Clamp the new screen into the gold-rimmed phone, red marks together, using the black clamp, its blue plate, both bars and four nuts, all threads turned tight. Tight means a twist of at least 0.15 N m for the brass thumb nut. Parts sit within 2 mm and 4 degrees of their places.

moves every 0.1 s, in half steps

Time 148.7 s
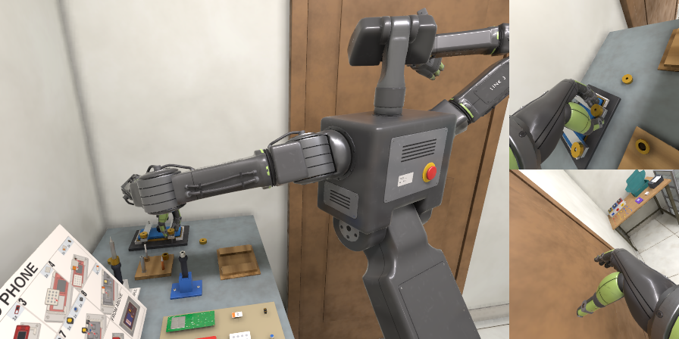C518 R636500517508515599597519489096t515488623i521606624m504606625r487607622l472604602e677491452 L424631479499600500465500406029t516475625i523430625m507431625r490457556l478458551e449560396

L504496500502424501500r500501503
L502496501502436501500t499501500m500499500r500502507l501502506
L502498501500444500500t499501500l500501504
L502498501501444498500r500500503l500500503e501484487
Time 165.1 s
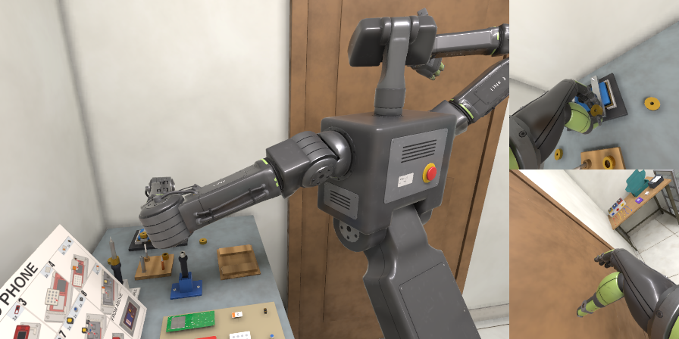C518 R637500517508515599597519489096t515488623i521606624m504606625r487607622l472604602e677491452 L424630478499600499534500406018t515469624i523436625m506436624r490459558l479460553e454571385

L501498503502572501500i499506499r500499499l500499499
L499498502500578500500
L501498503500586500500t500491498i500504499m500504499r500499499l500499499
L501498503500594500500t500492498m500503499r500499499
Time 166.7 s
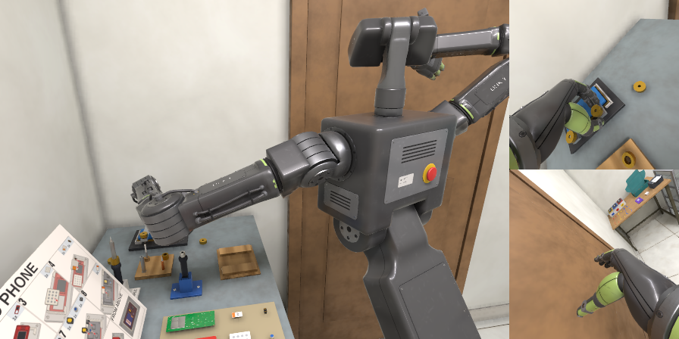C518 R637499517508515599597519489096t515488623i521606624m504606625r487607622l472604602e677491452 L424630478499600500492499400029t515475624i524431625m506431625r491459557l478459552e453572388

L504498502500428500500r500501506l500501503
L504498502500426500500r500501505e509514486
L502498501500424500500i500499501m500499501r500500504l501501503e517548497
L500500500500418500500r500500502e519558511
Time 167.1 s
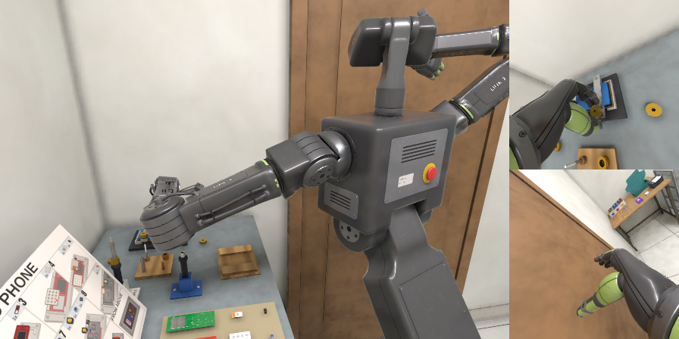C518 R637500517508515599597519489096t515488623i521606624m504606625r487607622l472604602e677491452 L425630479499600500551500414031t515476624i524430625m506430625r490460564l478460556e455574384

L499498502499408502500r500500502l501501503
L499496502499396502500
L499498502501392503500l500500501
L501498503499392502500t500499500i500502500m500501500
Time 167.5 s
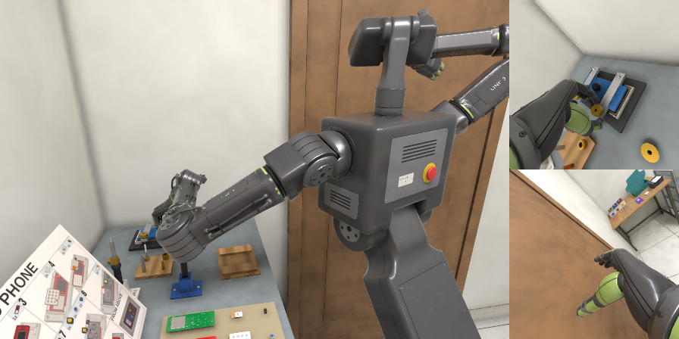C518 R637500517508515599597519489096t515488623i521606624m504606625r487607622l472604602e677491452 L424630479499600500595501470032t515476624i524429626m506429626r490460566l479461559e459587395

L502498501498392499500t500494499i500504499m500503499r500500499l500500499
L504498502498398499500t500494500i500506500m500505500r499500500l500500501
L504498502498418499500t500497500i500505500m500505500r500500501l500500501
L504498502498452499500t500503501i500505500m500504500r500500501
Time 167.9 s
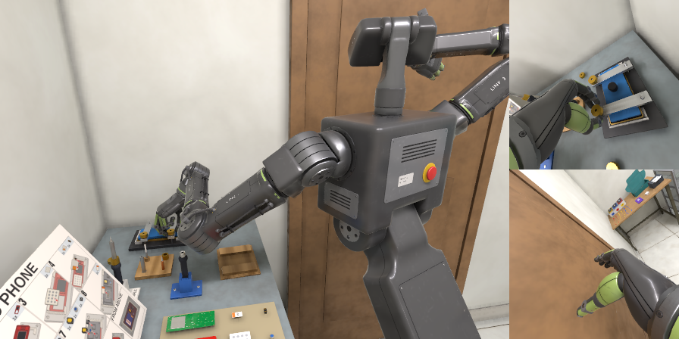C518 R637500517508515599597520489096t515488623i521606624m504606625r487607622l472604602e677491452 L424630479499600501591500541022t515471624i524434626m506434625r490460566l479461560e464595415

L502500501498498499500i500500499m500505500
L503500499498542499500t500498499i499503499m500502499r500500499l500500499e486490458
L503500499498578499500t500490498i499505499m500504498r500500497l500499498
L503498499500600500500t501486496i499508498m500505497l501500497
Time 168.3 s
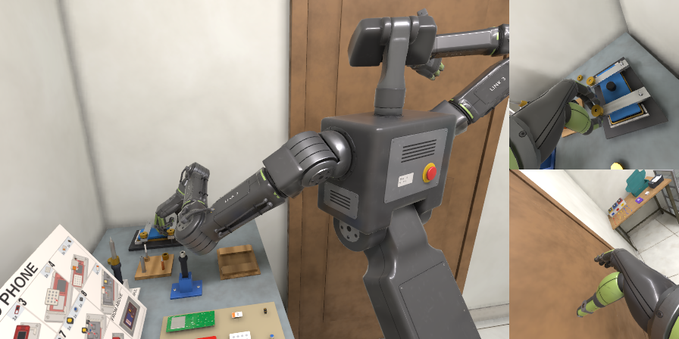C518 R637500517508515599597519489096t515488623i521606624m504606625r487607622l472604602e677491452 L424630479499600499598501518020t515471624i524435625m506436625r490460565l478461559e462593409

L503498499500606500500t501490498i499507499r500500497l501499497
L502498501501606498500t501492498i499506498m500503499r500500497e476440405
L502498501501608498500t501491498i499507498m500504499r500500497l501500498
L504500502501604498500t501489497i499508497r500500497l500500498
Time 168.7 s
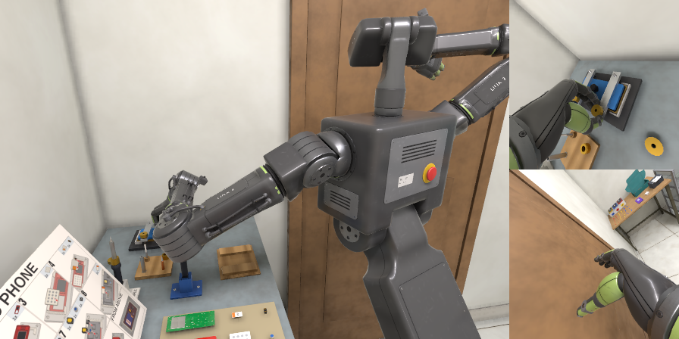C518 R637500517508515599597519489096t515488623i521606624m504606625r487607622l472604602e677491452 L424630478499600499581501442019t515470624i524435625m506436625r490460562l479460556e457582389

L504500502501592498500m500506498r500500497l500500498e486444465
L502498501501580498500i499508498l500500498
L502498501501574498500r500499497l500499498
L502500501501574498500t502489497l500499498
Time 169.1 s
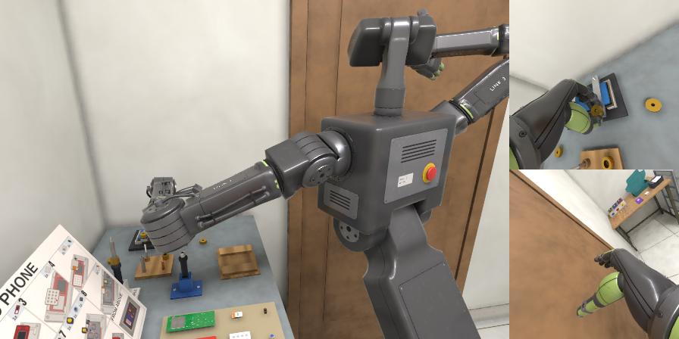C518 R636499517508515599597519489096t515488623i521606624m504606625r487607622l472604602e678491452 L424630478498600499537500407019t515470624i524436625m506436625r490460559l479460553e455573384

L502498501500574500500
L502498501500578500500
L502500501500586500500r500499499l500499499
L504498502500594500500
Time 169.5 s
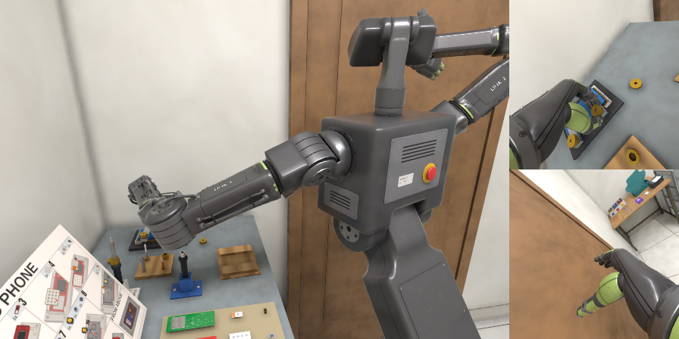C518 R637500517508515599597519489096t515488623i521606624m504606625r487607622l472604602e678491452 L424630478498600500473500404019t515470624i524436625m506437625r490459557l478459551e454577393

L503498504500602500500
L503498504500600500500m500505498r499498499
L504498502500580500500
R504500502 L504498500499556502500
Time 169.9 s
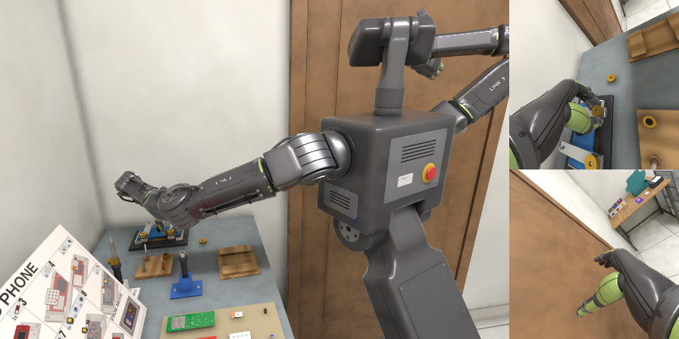C518 R636500517508515599598519489096t515488623i521606624m504606625r487607622l472604602e678491452 L424630479500600502418501442019t516471624i524437625m506438624r490457556l478458551e454577416

L503496499497528501500t501487496m500503499
L503496499497510501500
hold
hold
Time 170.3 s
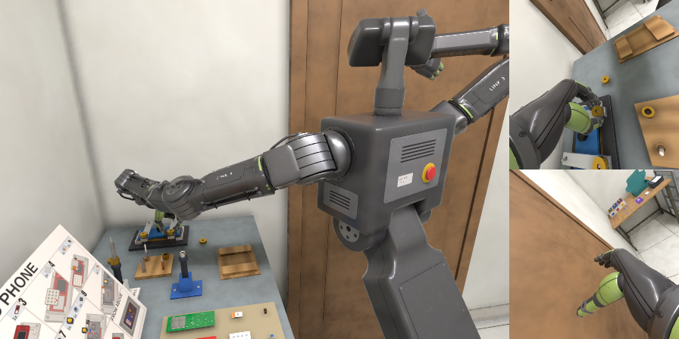C518 R636500517508515599598519489096t515488623i521606624m504606625r487607622l472604602e677491452 L424630479500600501411500454019t516471624i524437625m505438624r490457556l478458551e454575422

L503498499499476502500t501491498i499504499m500502499e493504464
L502498501497450501500t500498500i500501500m500501500
L501498498497424501500t500501500i500498500m500498500
L501498498499404502500t501503500i500496500m500496500
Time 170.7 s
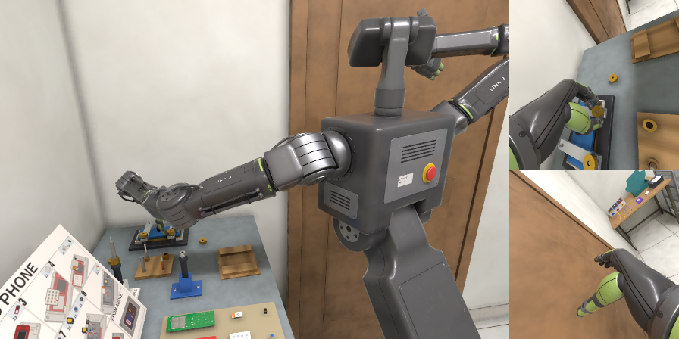C518 R636500517508515599597519489096t515488623i521606624m504606625r487607622l472604602e677491452 L424630479500600499431499428021t515473624i524437625m505438625r490457556l478458551e454577409

L502498496501400503500t501504500i500495500m500495500
L501496498501404503500
L500496500502410501500t500501500i500497500m500497500r500502504l500501503
L502498501502418501500m500497500r500501503
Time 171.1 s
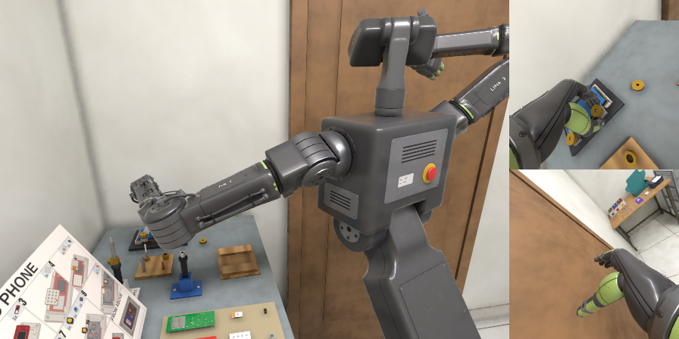C518 R637499517508515599597519489096t515488623i521606624m504606625r487607622l472604602e677491452 L424630478499600499488499401029t516476624i524432625m505433625r490457556l478458551e454575389

L504500502502422501500i500498500m501497501r500502507l501502506
L505498503500422500500t499500500r500501504l501501503e512518484
L504498502500420500500r500500504l500500503e523558502
L500498500499412502500r500500502l500500502e525568518
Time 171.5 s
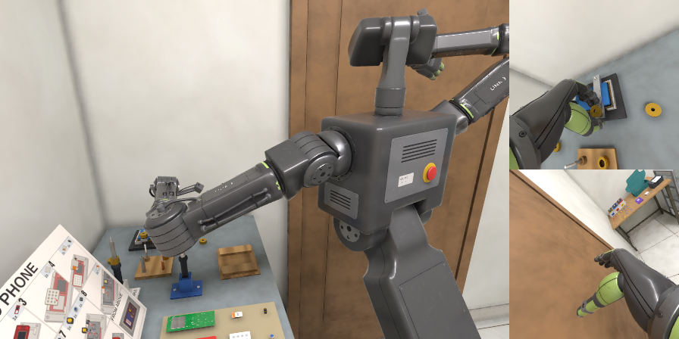C518 R637499517508515599597519489096t515488623i521606624m504606625r487607622l472604602e677490452 L425630479500600499551500414032t515476624i524430625m506430625r490459563l478460557e457578385

L497498501499402502500r500500502
L499498502499396502500r500500502l501500501
L501498503499392502500l501500501
L501498503499392502500t500498500i499501500m500502500r500501501l501501501
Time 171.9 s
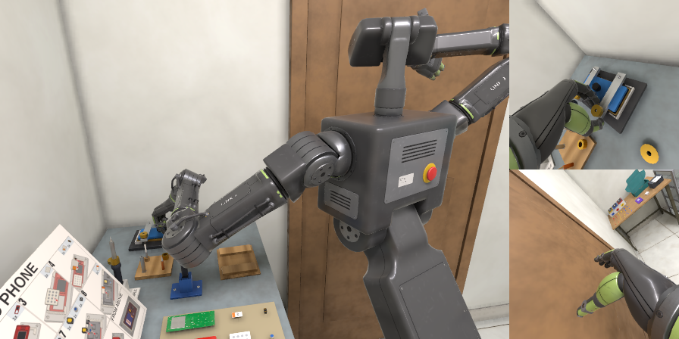C518 R637500517508515599597519489096t515488623i521606624m504606625r487607622l472604602e677491452 L424630479499600500593500462032t515476624i524430625m506430626r490459565l478460558e461591396

L502498501498392499500t501493499i499503500m500504499r500501499l500501500
L504498502498400499500t500495500i500508500m500506500r500501501l500500501
L504500502496420500500i500505500m500505500r500500501
L504500502496454500500t500498500i500505500m500505500
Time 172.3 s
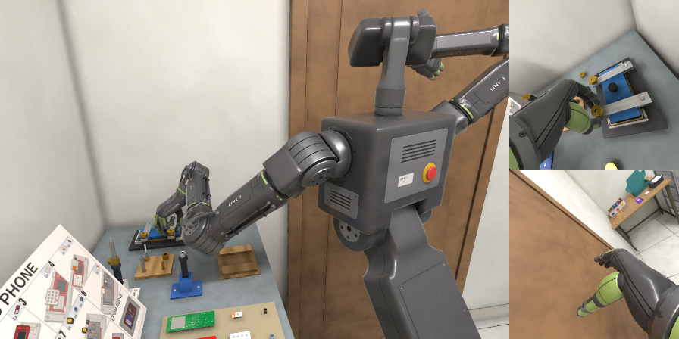C518 R637500517508515599597520489096t515488623i521606624m504606625r487607622l472604602e677491452 L424630479500600500591500542022t515472624i524435626m506435626r490460566l478461560e467598417

L504498500498504499500t500501500i500501500m500501500
L503498499499548497500t501496499i500503499m500503499r500500499l500500499
L501500498501580498500t501491497i499506498m500506497r500500497l501500497e475482416
L501500498501600498500t501487497i499508498m499507497
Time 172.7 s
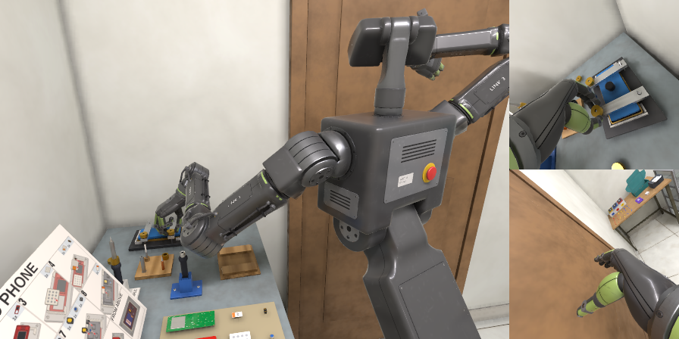C518 R637500517508515599597519489096t515488623i521606624m504606625r487607622l472604602e677491452 L424630479500600499599500516019t516470624i524436625m506436625r490460565l479461559e464596409

L503498499500606500500t500489497i499506498r500500497l501499497
L503498499500606500500t500488497i499506498m500506498r500500497
L501498498501608498500i499507498r500500497l500500498
L502498501501604498500t500489497r500500497l500500498e479434437
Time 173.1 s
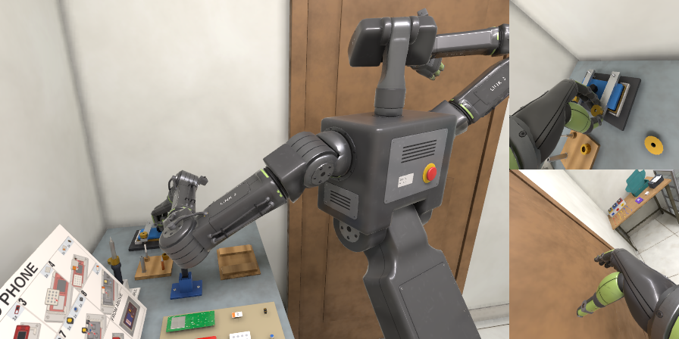C518 R637500517508515599597519489096t515488623i521606624m504606625r487607622l472604602e677491452 L424630479499600498586500449018t516469624i524436625m506436625r490460562l479460556e459586390

L502498501501594498500l500500498
L500498500501586498500r500499497l500499498
L500498500502582496500
L499498502501578498500r500499498l500499498
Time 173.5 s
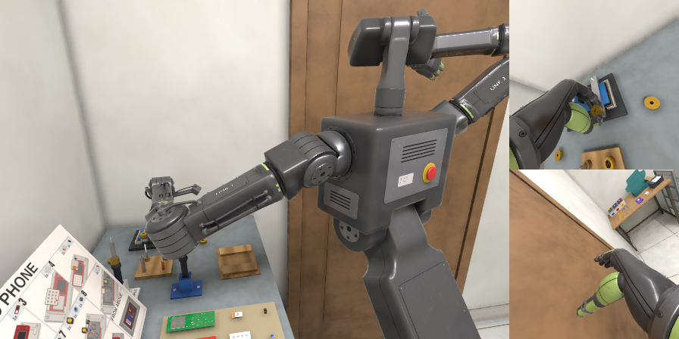C518 R636500517508515599597519489096t515488623i521606624m504606625r487607622l472604602e677491452 L424630478499600499526499404018t515469624i524437625m506436625r490459558l478459553e456578385

L499498502501580498500
L501498503501588498500
L501498503502594501500r500499499
L501498503502600501500
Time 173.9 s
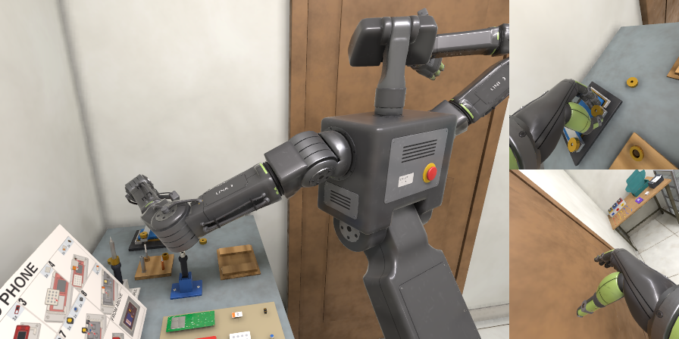C518 R637500517508515599597519489096t515488623i521606624m504606625r487607622l472604602e677491452 L424630478499600500464499407018t516470624i524437625m506436625r490458557l478459551e455581397

L501500503500604500500
L503498504500590500500e494472612
L503496504500566500500t499490497i499505498m500504498r500499499
L501496503500522500500t500495499i499502500m500501500
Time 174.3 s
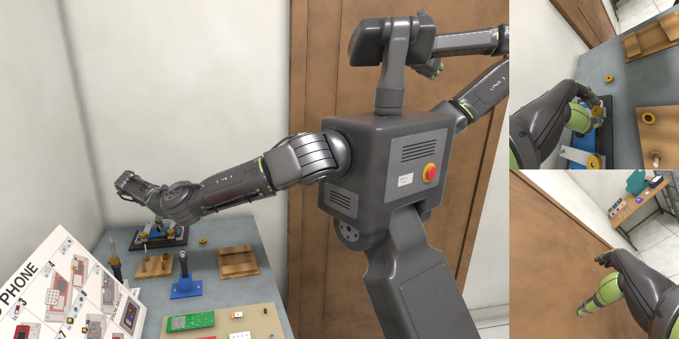C518 R636500517508515599597519489096t515488623i521606624m504606625r487607622l472604602e677491452 L424630479500600501415501447018t516471624i524437625m506437625r490458556l478459551e454577419

L502498501499474502500t499500500i500499500m500499500r500501500
L503498499498434504500t500502500i500497500m500496500r500501501
L501498498499408502500t500504500i500495500m500494500
L501498498500400500500t500504500i500494500m500494500r500501502l500501501e503502384
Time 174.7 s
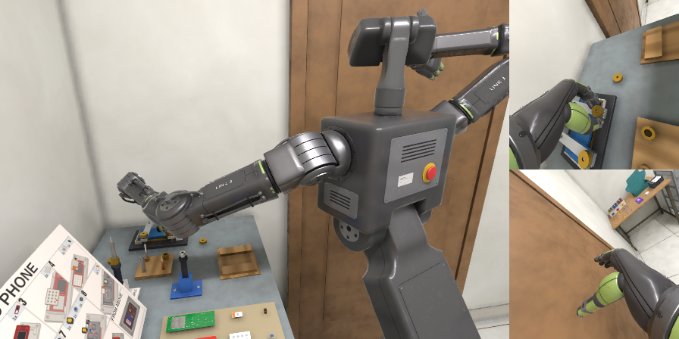C518 R636500517508515599597519489096t515488623i521606624m504606625r487607622l472604602e677491452 L424630479499600500443499418025t516474624i524434625m506433625r490458557l478459551e455580404

L503498499500402500500r500501506l501502505
L503498499499408502500
L504498502501414503500
L505498503502418501500r500500502l500500502e512506464
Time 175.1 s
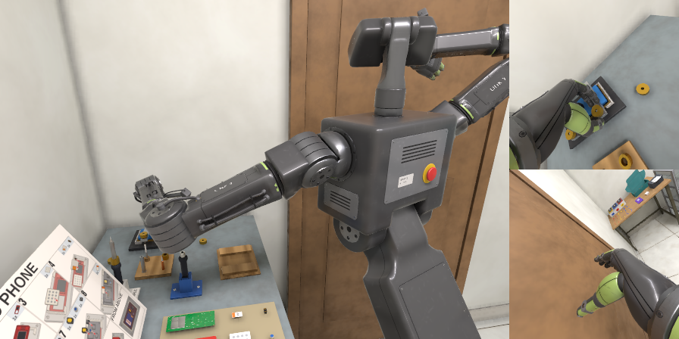C518 R637499517508515599597519489096t515488623i521606624m504606625r487607622l472604602e677491452 L424630478499600499501499400032t515477624i524430625m506430625r490459562l479461556e455576387

L505498503500416500500r500500502e525544485
L502500501500412500500l500500502e531566505
L500500500500406500500r500500502
L500500500500398500500l500500502
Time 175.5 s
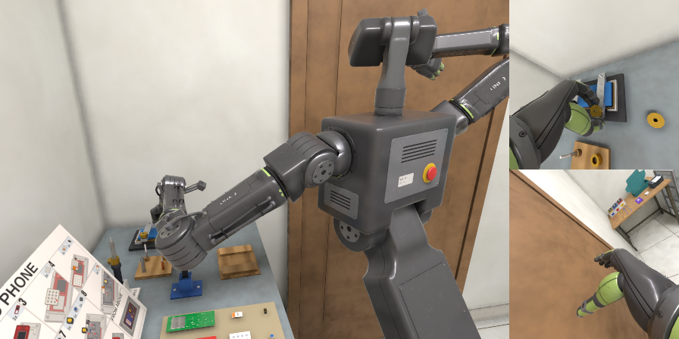C518 R637500517508515599597519489096t515488623i521606624m504606625r487607622l472604602e677491452 L424630479499600499560500420032t515477624i524430625m506430625r490459564l479461558e460587387

L499496502499392502500r500500502
L501498503497390501500
L501498503497392501500t500497500i499501500
L501498503497392501500t500493499i499503500m500503500r500500498l501500499
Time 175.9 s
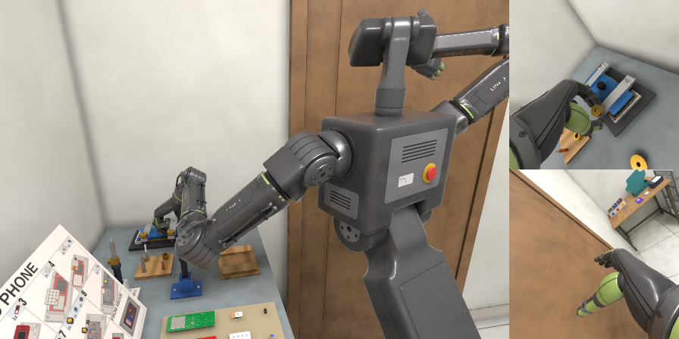C518 R637500517508515599597520489096t515488623i521606624m504606625r487607622l472604602e677491452 L424630479500600500600500496031t515476624i524430625m506430625r490459566l478461560e466598404

L504498502497404501500t500494500i500510500m500510500r499500500l501500500
L505498503496426498500i500504500
Lt500502500i500505500m500505500r500500501
L504500500498512499500t500497499i499502499m500501498
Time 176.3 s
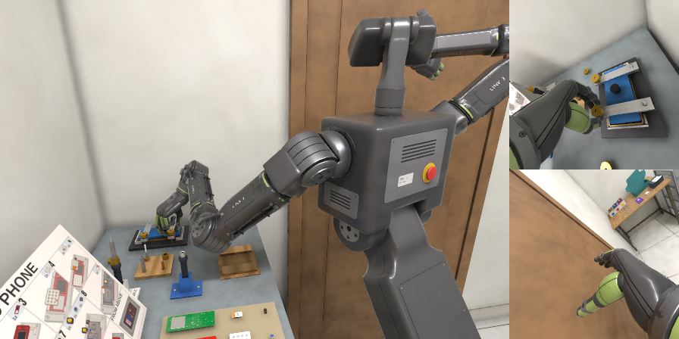C518 R637500517508515599597519489096t515488623i521606624m504606625r487607622l472604602e677491452 L424630479500600500588500547021t515472624i524435626m507435626r490460566l479461560e470600420

L504500500498556499500t501491498i499504499m499504498r500500497l500500498
L503500499499586497500t501487497i499506498m499506497
L503500499501602498500t500491498m500505498r500500497l501500497e474474395
L503500499501606498500t500490497i499507498m500507498r500500497
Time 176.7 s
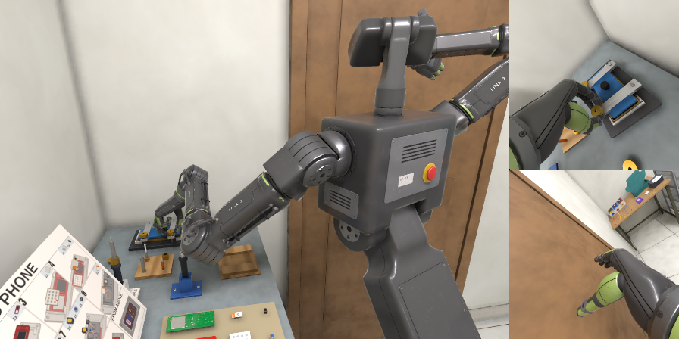C518 R637500517508515599597520489096t515488623i521606624m504606625r487607622l472604602e677491452 L424630479499600499600501492019t516470624i524436625m506436625r490460563l479461557e466598404

L503500499501608498500t500488497i499508498l501500498
L502500501501608498500r500500497l500500498
L502500501501604498500l500500498
L502500501501596498500i499507498r500499497l500500498e469430461
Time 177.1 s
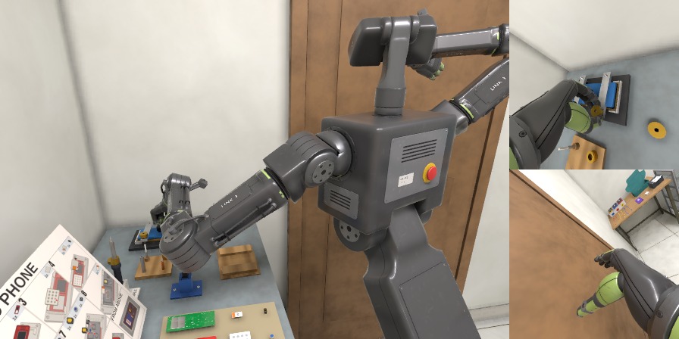C518 R637500517508515599597519489096t515488623i521606624m504606625r487607622l472604602e677491452 L424630479499600499564500423018t515470624i524437625m506436625r490460560l479461555e461587387

L502500501501590498500e466424482
L500498500501582498500r500499498l500499498e475444502
L498498499501576498500
L500500500501578498500t502487496r500499498
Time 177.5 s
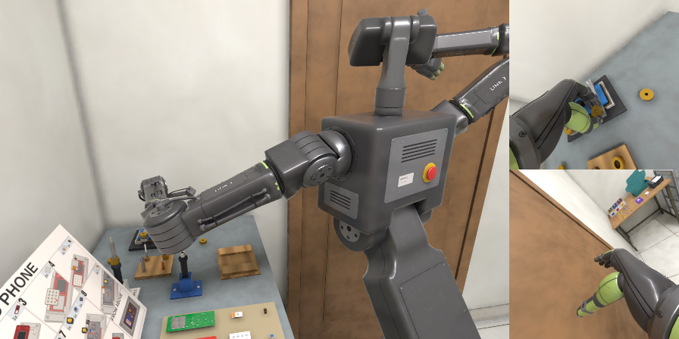C518 R637500517508515599597519489096t515488623i521606624m504606625r487607622l472604602e677490452 L424630479499600499507499400018t515470624i524437625m506436625r490459558l479460552e455576387

L499500502501586498500
L499498502500592500500r499499499l500499499
L501500503502600501500
L501500503500602500500
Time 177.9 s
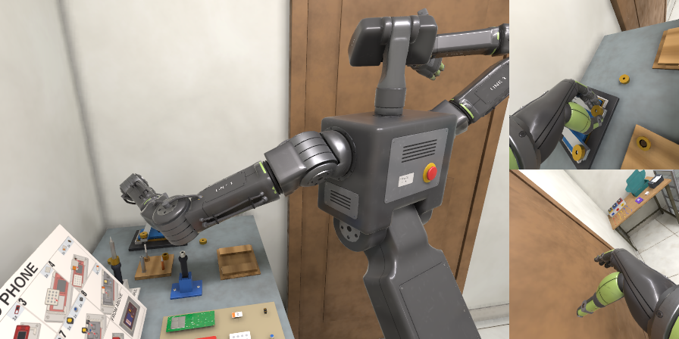C518 R637500517508515599597519489096t515488623i521606624m504606625r487607622l472604602e677491452 L424630478499600500452500412018t516470624i524437625m506437625r490458556l478459551e455580404

L501498503500586500500
L503496504500562500500
L503496504500534500500
hold
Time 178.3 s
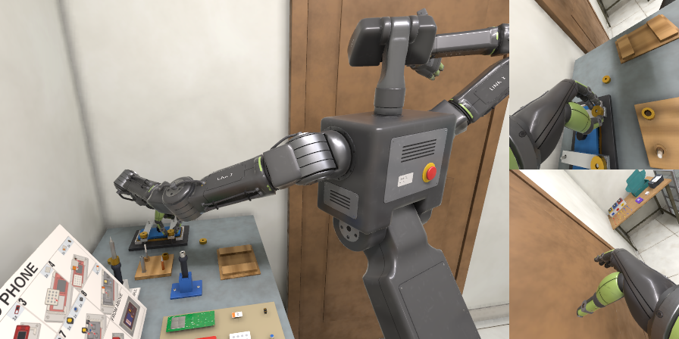C518 R636500517508515599597519489096t515488623i521606624m504606625r487607622l472604602e677491452 L424630479500600501413501451018t516471624i524437625m506437625r490458556l478459551e455576422

L502498501t498487496m500504498r500499499
hold
L504498502499496502500t499490498i499505499m500503499
L503498504499476502500t500497500i500502500m500501500r500501500
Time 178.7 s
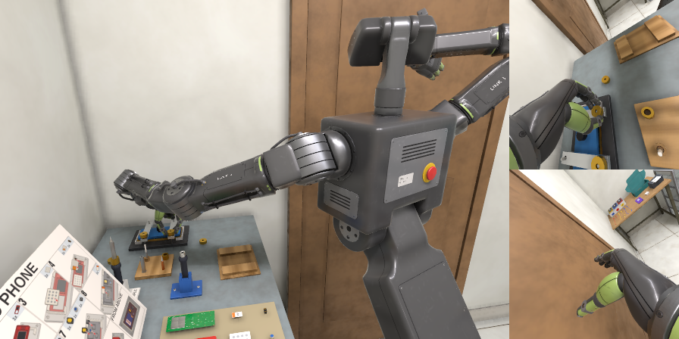C518 R636500517508515599597519489096t515488623i521606624m504606625r487607622l472604602e677490452 L424630479500600501412501452019t515471624i524437625m506437625r490457556l478459551e455576422

L501498503499452502500t501501500i500499500m500499500
L500500500499424502500t501502500i500496500m500497500e497520397
L501500498500404500500t501504500i500494500m500494500
L504498497500400500500t500505500i500494500m500494501r500502503l500501504
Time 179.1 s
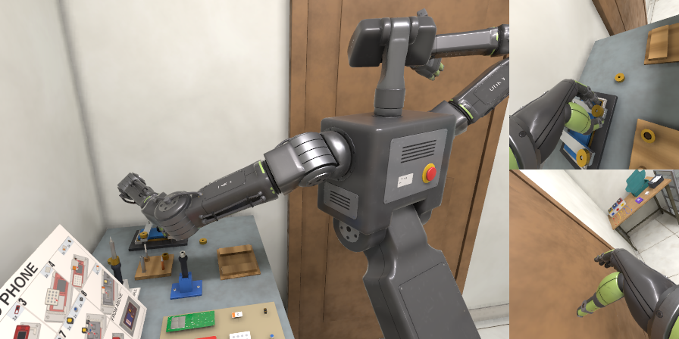C518 R636500517508515599597519489096t515488623i521606624m504606625r487607622l472604602e677491452 L424631479499600500447499415025t516474625i524433625m506434625r490458556l478459551e454580403

L502496496502404501500t500503500m500496500r500501506l500501503
L503496499502410501500t499501500i500499500l501502506
L504498502502416501500r500500502l501501504
L505498503500420500500r500500502l501501504e512508470
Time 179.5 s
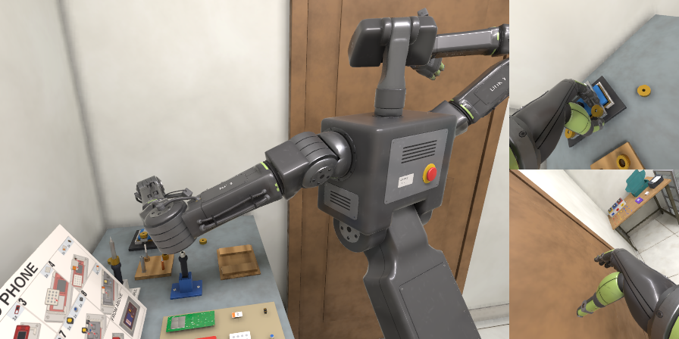C518 R637499517508515599597520489096t515488623i521606624m504606625r487607622l472604602e677491452 L424630478499600500512500401032t515477625i524430625m506430625r490459562l479461557e455576386

L505500503500418500500r500500502e525550490
L501500503500412500500r500500502e532570508
L498498499500404500500r500500502l500500501
L498498499500398500500r500500502
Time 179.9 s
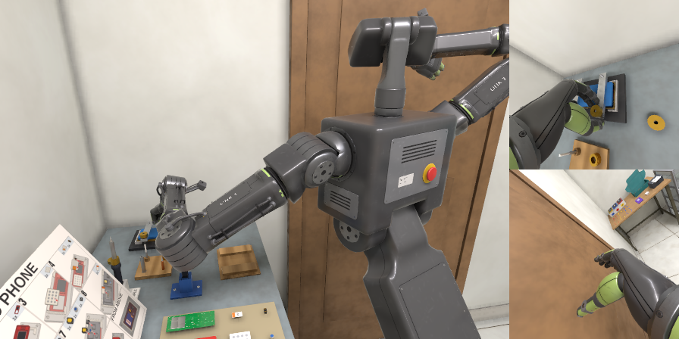C518 R637499517508515599597519489096t515488623i521606624m504606625r487607622l472604602e677491452 L424630478499600500569501428032t515477625i524430625m506430625r490459564l479461559e461587387

L499498502500394500500r500500502
L501498503498392499500t500498500i500502500
L501498503497392501500t500496499m500501500
L503498504496392500500t501491498i499504499m500503499r500500498l500500498
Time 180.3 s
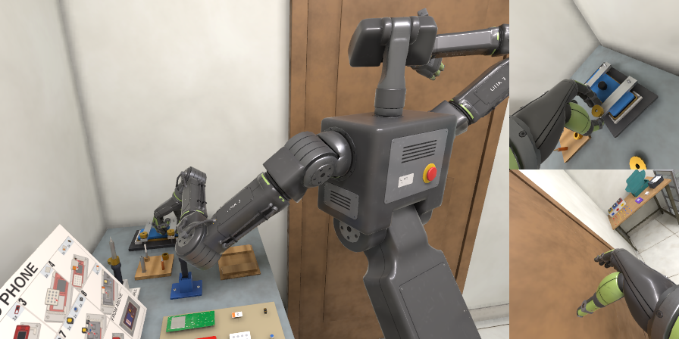C518 R637500517508515599597520489096t515488623i521606624m504606625r487607622l472604602e677491452 L424630478499600501600501499029t515475624i524432625m506430625r490460566l479461560e466598404

L505500503496406498500t500497500i500502500m500501500r500501500l501500500
L505500503498428499500t500502501i500499500r500500501
L503498499498456499500t499504501l500500501
L503498499498482499500
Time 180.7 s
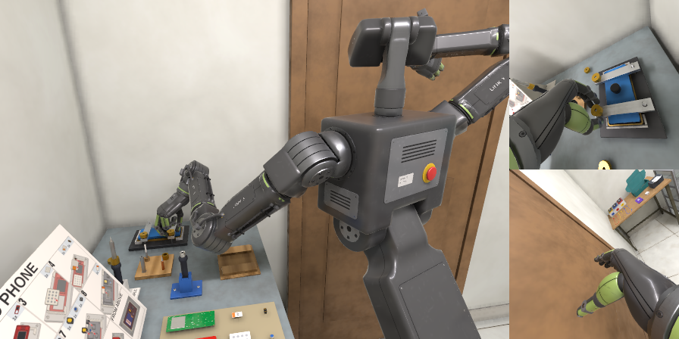C518 R637500517508515599597520489096t515488623i521606624m504606625r487607622l472604602e677491452 L424630479500600500586500551027t515474624i524432625m506432625r490460566l479461560e470601421

L501498498498496499500t500501500
hold
hold
Lt500499500i500501500
Lt500496499m500501500r500500499
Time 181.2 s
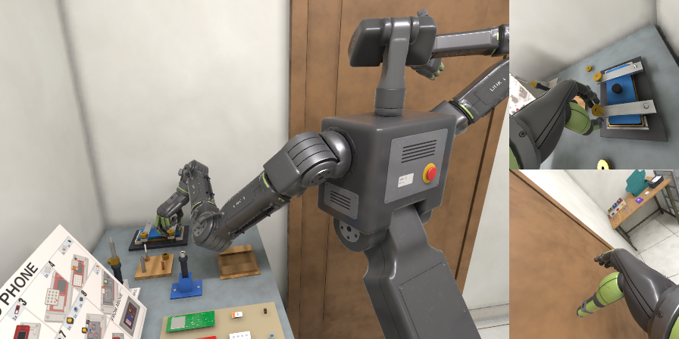C518 R637500517508515599597520489096t515488623i521606624m504606625r487607622l472604602e677491452 L424630479500600500585500553027t515474624i524432625m506432625r490460566l478461560e470601422

Lt501492498i500503499m500503499r500500497l501499498
L500498500t500496500i500504500m500504500r500501500l501500500
Lr500500501
Lt500504501i500498501m501503501l500500501
Lt500499500i500501500m501500500
Lt501493498i499504499m500502499r500500498l500500498
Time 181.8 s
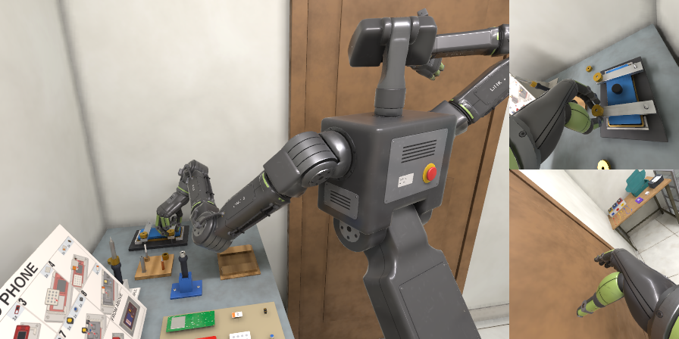C518 R637500517508515599597520489096t515488623i521606624m504606625r487607622l472604602e677491452 L424630479500600500585500553022t515471624i524434626m507435625r490460566l479461560e470600422

Lt501487497i499507498m499504498r500500497l500500497
Lt500492498i499504499m500503499r500500497l501500497
L500498500499502502500t500492498i499505499m500504499r500500497l501499497
L501498498499520502500r500500497
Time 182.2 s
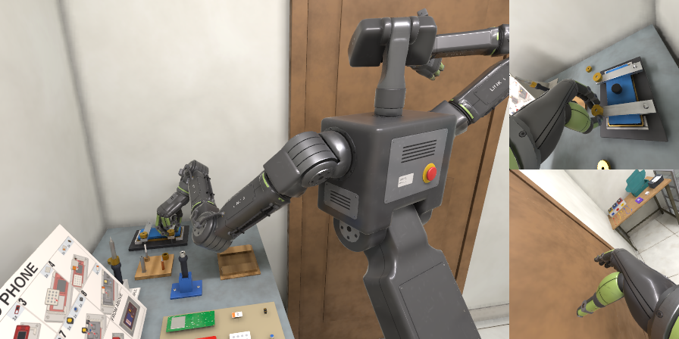C518 R637500517508515599597520489096t515488623i521606624m504606625r487607622l472604602e677491452 L424630479499600499586501551019t515469624i523435625m506435625r490460562l479460556e470600422

L501498498500544500500r500500497l500500498
L499498497501570498500r500500497l500500498
L499498497501590498500e476482405
L499498497500598500500t501490497i500506498m500504498r500499498l500499498
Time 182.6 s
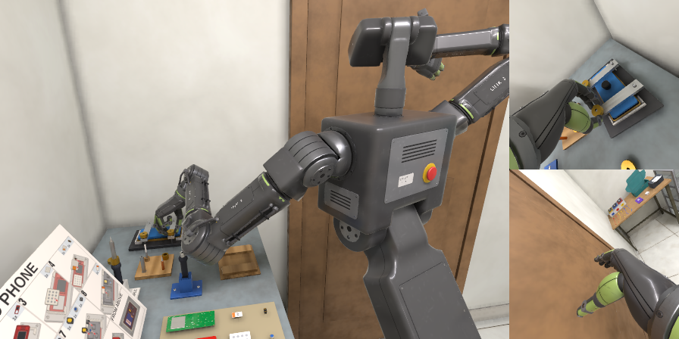C518 R637500517508515599597520489096t515488623i521606624m504606625r487607622l472604602e677491452 L424630478500600499600500507019t515470624i523435625m506436625r490460559l479460553e467599408

L498500499500600500500t501489497m500505498r500499498l500499498
L498500499501600498500t500487496i499507498
L498498499501600498500r499499499l500499499
L500498500501598498500
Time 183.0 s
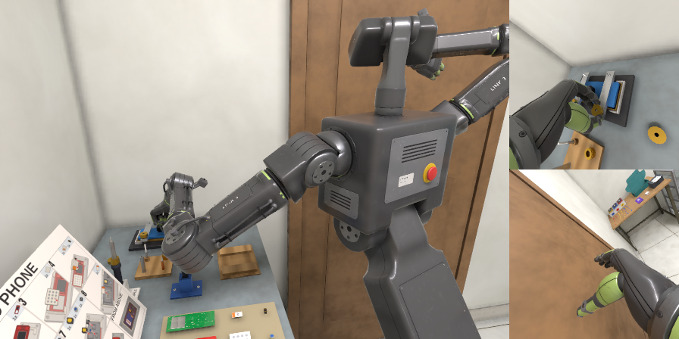C518 R637500517508515599597519489096t515488623i521606624m504606625r487607622l472604602e677491452 L424630478499600498571500430018t515469624i524435625m506436625r490459557l478459551e462590390

L500498500503596499500r500499499e475440464
L499498502503590499500
L499498502501582498500
L499498502501574498500
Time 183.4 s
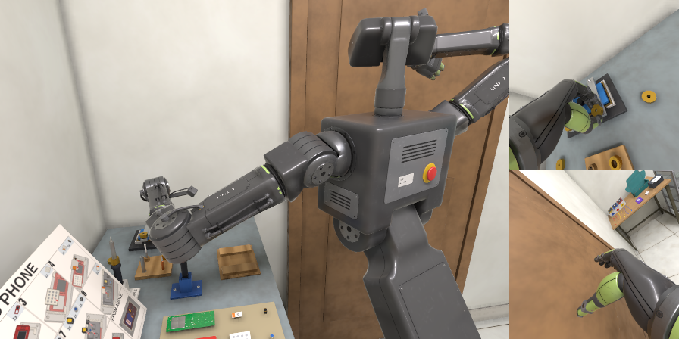C518 R637500517508515599597519489096t515488623i521606624m504606625r487607622l472604602e677491452 L424630478499600499521500402018t515469624i524435625m506436625r490458556l478458551e458581386

L501498503502564501500
L501498503502546501500
L501498503500522500500
L502498501500506500500
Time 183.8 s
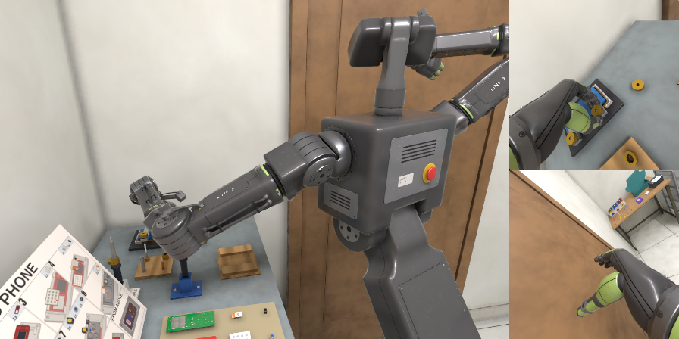C518 R636500517508515599597519489096t515488623i521606624m504606625r487607622l472604602e677491452 L424630478499600500487500401018t515469624i524436625m506436625r490458556l478458551e457582391

hold
hold
L502496501t500493498i500504499m500503499r500499500
L502492501t500499500i500501500m500501500r500500499
L502478501t500502500i500498500m500498500r500501500
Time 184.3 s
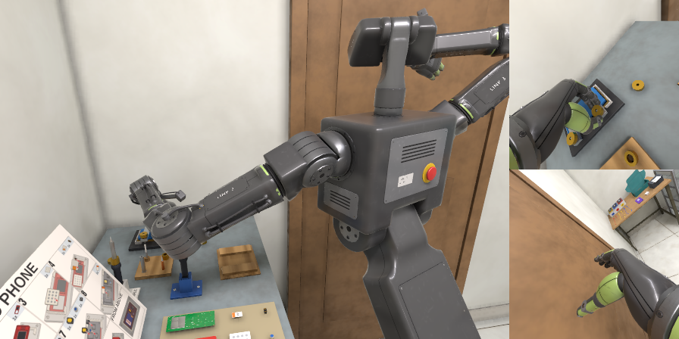C518 R636500517508515599597519489096t515488623i521606624m504606625r487607622l472604602e677491452 L424630478499600500487500401020t515471624i524435625m506436625r490458556l478458551e457582391

L502464501t500504500i500496500m500496500r500501500
L510458498
L524464496t500503500m500497500r500502502l500501501
L549482490t500502500r500501506l501502505
